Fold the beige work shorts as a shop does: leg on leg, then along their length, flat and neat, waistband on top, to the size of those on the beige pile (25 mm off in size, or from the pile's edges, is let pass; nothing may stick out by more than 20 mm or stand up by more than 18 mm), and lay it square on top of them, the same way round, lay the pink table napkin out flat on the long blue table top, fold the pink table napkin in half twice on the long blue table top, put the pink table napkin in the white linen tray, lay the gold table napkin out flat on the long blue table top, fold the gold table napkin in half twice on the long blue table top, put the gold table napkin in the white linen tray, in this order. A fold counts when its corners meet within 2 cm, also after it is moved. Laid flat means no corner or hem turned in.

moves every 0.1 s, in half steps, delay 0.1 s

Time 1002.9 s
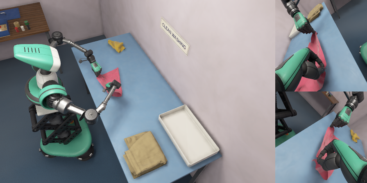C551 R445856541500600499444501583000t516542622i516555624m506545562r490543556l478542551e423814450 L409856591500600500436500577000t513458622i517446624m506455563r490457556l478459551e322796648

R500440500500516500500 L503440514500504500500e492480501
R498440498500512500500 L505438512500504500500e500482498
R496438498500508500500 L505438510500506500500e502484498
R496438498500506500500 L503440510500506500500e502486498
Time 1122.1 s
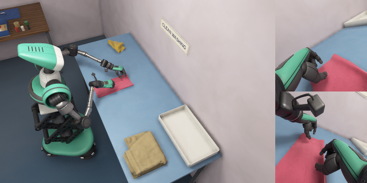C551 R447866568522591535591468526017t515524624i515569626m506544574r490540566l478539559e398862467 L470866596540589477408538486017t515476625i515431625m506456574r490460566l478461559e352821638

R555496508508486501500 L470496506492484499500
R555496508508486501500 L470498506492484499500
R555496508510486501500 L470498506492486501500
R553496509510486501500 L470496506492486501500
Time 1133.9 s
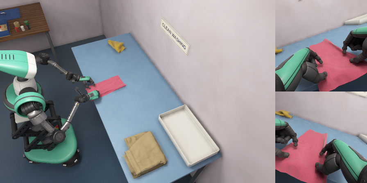C551 R412874547511586550586466539016t515526624i515569626m506544574r490540566l478539559e354860436 L398874570546586476415535461017t515476624i515431625m506456574r490460566l478461559e286835622

R496502498t499496501
hold
R500502500t499495501
hold
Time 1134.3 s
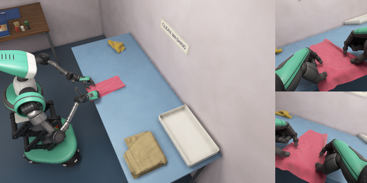C551 R411874546511586550585466539016t515526624i515569626m506544574r490540566l478539559e354860435 L398874570546586476415535461017t515476624i515431625m506456574r490460566l478461559e286835622

Rt499494501
hold
R498496500500500498500 L500496500t498503501
R498488498502498494500t499494500 L498488500502500496500
R494478494505498490500t499495500 L496480500505500490500
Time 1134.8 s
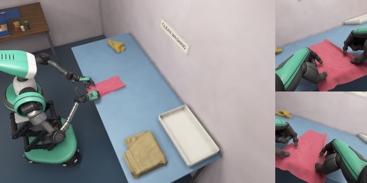C551 R411874546511586550585466539016t515525625i515569626m506544574r490540566l478539559e353860435 L398874570546586476415535461017t515476624i515431625m506456574r490460566l478461559e286835622

R487472491507500486500t500501500 L490474499507500486500t501500500i500499500
R479478487509500481500t501503500i500502500 L486480495509500481500t502498499
R477490485511500477500t501504500i500501500 L480492493511500477500
R473502482511500477500t501500500i500503500 L473502488511500477500t501500500i500498500
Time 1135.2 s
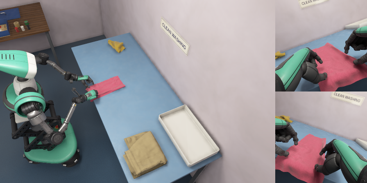C551 R409869545520582554581456538020t514522625i515569626m506544574r490540566l478539559e350861431 L397869570554582480419544462020t514478625i515430625m506456574r490460566l478461559e282836622

R467506480511500477500t500502500i500499500 L467506484511500477500
R462508476512500475500t500498500i500503500 L461510482510500475500t500502500i500498500
R460512475512500475500t500501500i500499500 L457512481510500475500t500501500e461518488
R462514476512500475500t500497500i500504500 L457514481512500475500t500502500i499498500e467516488
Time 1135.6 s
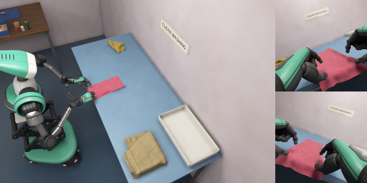C551 R403870541533573560572439534019t515523625i515570626m506544574r490540566l478539559e335863426 L390870568567573486428560466021t515478624i515428625m506456574r490460566l478461559e274841620

R467514478513500477500 L463514480512500475500
R477514485507500484500e403510524 L475510486509502481500
R490508493i500501500e434508530 L488504493i500499500
Re458508529
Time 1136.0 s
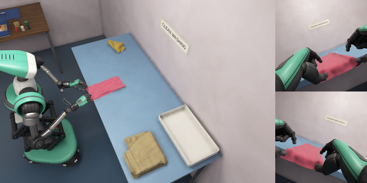C551 R396872536543562565561427529024t515521625i515574626m506544574r490540566l478539559e314866428 L383872564578562491439574471023t515480624i515427625m506456574r490460566l478461559e268844618

Re468506526
Re471504524 L502500500
Re475504524
Re477504522
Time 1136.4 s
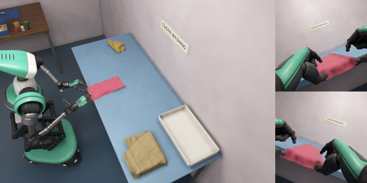C551 R396872536544562565561426529024t515520625i515574626m506544574r490540566l478539559e306867433 L383872564578561491439574472024t515480624i515426625m506456574r490460566l478461559e268844618

Re477502522
R498500502500500498500e477502522
R498502500t500499500e479500519 Lt500501500
R494508496503500492500e484496501 L494508496503498492500
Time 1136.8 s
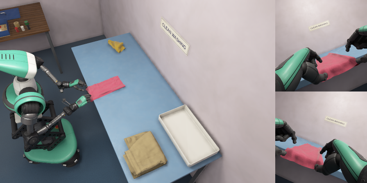C551 R396872536544561566561426529024t515520625i515574626m506544574r490540566l478539559e301867438 L383872564578561491439574472024t515480624i515426625m506456574r490460566l478461559e268844618

R490514493509500481500 L486516495509498481500
R485528491511500477500 L481528491511500477500
R485534491512500475500 L486532493513502477500
R490534493511500477500 L490534493511500477500
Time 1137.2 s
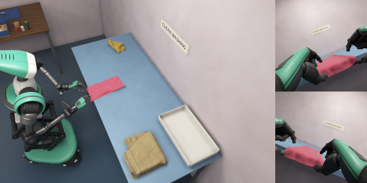C551 R394875535550553568553419525025t515520625i515574626m506544574r490540566l478539559e300866436 L381875564584553495447581475024t515481624i515426625m506456574r490460566l478461559e267846615

R492532497509500481500 L492534497509500481500
R496526498507500486500 L496528496505500486500
R498520498505500490500 L498518500505500490500
L498510498
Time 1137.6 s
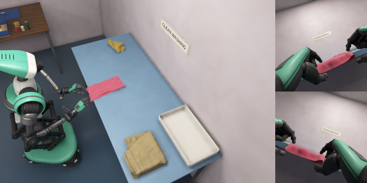C551 R393881534557541571540410519025t515520625i515574626m506544574r490540566l478539559e302866434 L379881563591541498459589481024t515481624i515426625m506456574r490460566l478461559e268851612

hold
L500500500500500500500
R500500500
Ri500501500 Lt500501500i500499500
R502500502500500498500t500499500 L504500502500500498500
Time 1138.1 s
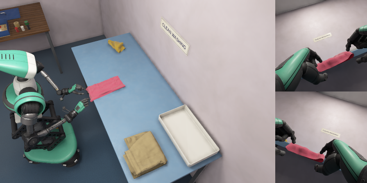C551 R392883534558539572538409518025t515520625i515574626m506544574r490540566l478539559e303866434 L379882563592539498461590482024t515481624i515426625m506456574r490460566l478461559e268851611

R506498504502500494500 L506498504502500494500t500502500i500498500
R510498505503500492500t500497500i499502500 L510498505503500492500t500502500i500497500
R514500507505500490500t500499500i499501500 L515498509505500490500i500498500
R519500509507500488500t500496500i500504500 L519500511505500488500t500503500i500497500
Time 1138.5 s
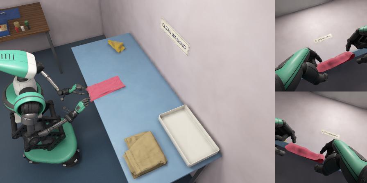C551 R394882535559536572535408517026t515519625i515575626m506544574r490540566l478539559e304867435 L381882563593536499464592483027t514482624i515424625m506456574r490460566l478461559e269852610

R521498511507500488500 L521500511505502488500
R523498511503500492500 L521500511505502490500
R523498511502500496500 L523498513504500494500t501501500
R523500511 L523498511
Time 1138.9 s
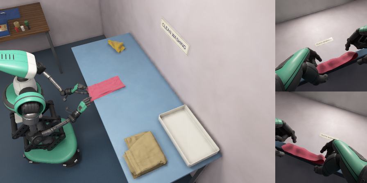C551 R397882536562528574528405513031t515515625i515579626m506544574r490540566l478539559e310869438 L384882565596529499472595487031t514485624i515421625m506456574r490460566l478461559e273853609

R523498511502500498500 L523496511500500498500
R519494509 L519494509502500498500
R512490507502500496500 L512490505502500498500
R506486504 L506486502
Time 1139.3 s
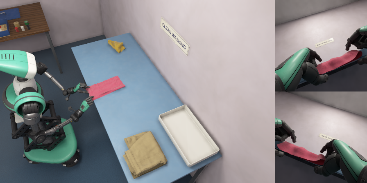C551 R403881539562526574526404512032t515515625i515579626m506544574r490540566l478539559e314870441 L390881568597526499474596488031t515485624i515421625m506456574r490460566l478461559e276854609

R500482500 L500484500
R496484498 L496486498
R496490498 L494488498
R498494498t501501499
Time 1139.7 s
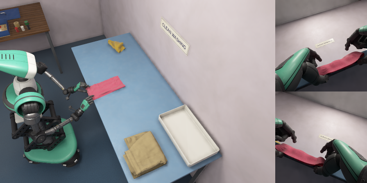C551 R403878539563525574525404512033t515513625i515579626m506544574r490540566l478539559e314870441 L390878568597525499475596488032t515486624i515421625m506456574r490460566l478461559e276853609

hold
hold
hold
R498498500 L500496500
R498494500 L500494498
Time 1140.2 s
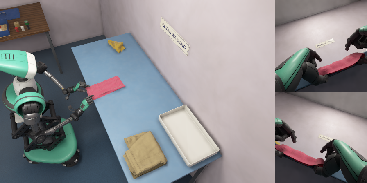C551 R403878539563525574525404511032t516514624i515579626m506544574r490540566l478539559e314870441 L390878568597525499475596488032t515486624i515421625m506456574r490460566l478461559e275853610

R498492500 L500492498500498498500
R500490498 L498490498
R500488498498500502500 L498486498
R500486498 L498486500500500502500
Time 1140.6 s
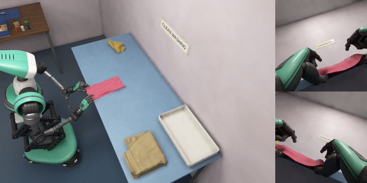C551 R403876539563525574525404512032t516514624i515579626m506544574r490540566l478539559e313870440 L389876568597525500476596488032t515486624i515421625m506456574r490460566l478461559e275853610

R498486500498500504500 L498486500498500504500
R500488500498500504500 L498488498498500504500
R500490500 L498490498
R500494500500500502500 L498494500500500502500
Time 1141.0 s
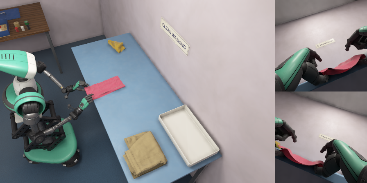C551 R403873539562528574527405513032t516514624i515579626m506544574r490540566l478539559e312870439 L389873567596527500473596487032t515486624i515421625m506456574r490460566l478461559e274852611

R500498500 L500496500
hold
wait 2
R500498500498500502500 L500498498498500502500
R502498500 L500498496
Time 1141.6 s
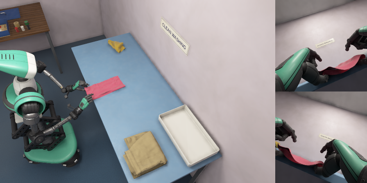C551 R403873539562528574528405513032t516514624i515579626m506544574r490540566l478539559e312870439 L389873567596528500473595487032t515486624i515421625m506456574r490460566l478461559e273851611

R502498500498500502500 L498498494498500502500
R502498500498500502500 L498498494498500504500
R502498500498500502500 L500496494
L500496496498502502500
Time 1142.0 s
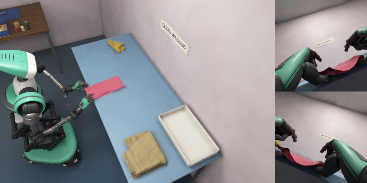C551 R403873539561530573530406514032t516514624i515579626m506544574r490540566l478539559e312870439 L389872566595530500470594486032t515486624i515421625m506456574r490460566l478461559e273851611

R500500500500500502500
L500498500500500502500
hold
hold
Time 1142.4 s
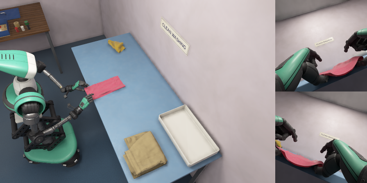C551 R403873539561531573531406515032t516514624i515579626m506544574r490540566l478539559e312870439 L389872566595531499469594485032t515486624i515421625m506456574r490460566l478461559e273851611

hold
R500502500t500502500i500498499 L498504500t500497500i501502500
R498504500t500508500i501491499m500500499r500500499 L498506498t500491499i501508499m500500499r500500499l501500499
R496506500t500505500i500495500m500500501r500500501 L498506498t500495500i500505500m499500500r500500501l501500500
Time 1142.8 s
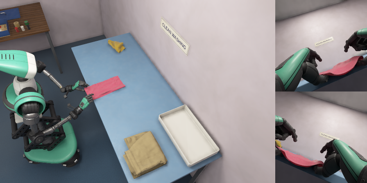C551 R403873539561531573531406515031t516515624i515578625m506544574r490540566l478539559e312870439 L388873566595532499469594486030t515484624i515422625m506456574r490460566l478461559e273851611

R496506498i500497500m500499500r500500501 L498506498t500491499i500508499m500500499r500500499l500500499
R496506498t500514498i501487498m500500498r500500498l501500499 L496506498t499500500i499500500m500500501r500500501l500500501
R498506498t499503500i499496500m500500501r500501500l500500501 L496506498t500497500i500503500
R498506500t499502501i499498501m500500501r500500501l500500501 L498506498t500498501i500502501
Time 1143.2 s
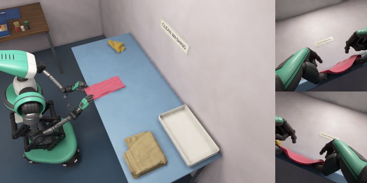C551 R402875539561531573531406515015t516526623i516567624m506544573r490540565l479539559e311870439 L388874565595531499469594485020t515477624i515428625m506457574r490460566l479461559e273852611

R498504500t500502500i500498500m500500501r500500501l500500501 L498506498
R496504498t501515496i502484496m500500497r500500497l500500498 L496506498t500496500i500504500
R496506498t500503500i500496500m500500501r500500499l501500500 L496506498t500495500i500505500
R496506498t499501501i499500501m500500501r500500501 L498508498t500495500i500505500
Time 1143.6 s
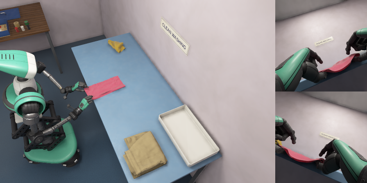C551 R402876538561531573531406515003t516533622i516559623m506543572r490540565l478539559e311869439 L387875565595531499469594485015t515474625i515432625m506456574r490460566l479461560e272852611

R498506500t499497502i499502502l500500501 L498508498t500495500i500505500
R498506500t500501501r500500501 L496506500t500495500i500505500
R498504498t500504500i500496500 L496506500t500495499i500506499m500500499r500500499l500500499
R496506498t500505500i500496500 L498506498t501484495i502516495m500500497r500500497l500500498
